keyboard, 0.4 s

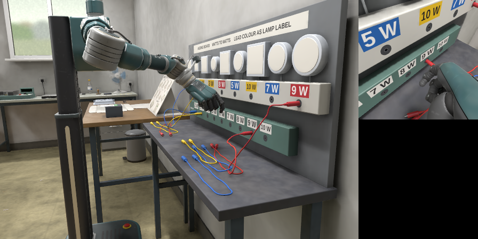R 128 147 1020, 32 85 43, 70 10 -71, 43, tips 15 7 118, 15 86 119, 6 44 74, -10 40 66, -22 40 60. Base. Camera 1085, 0 18 98, 100 3 0

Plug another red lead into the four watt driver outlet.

> d16 f77 s41 k5 q2 l2
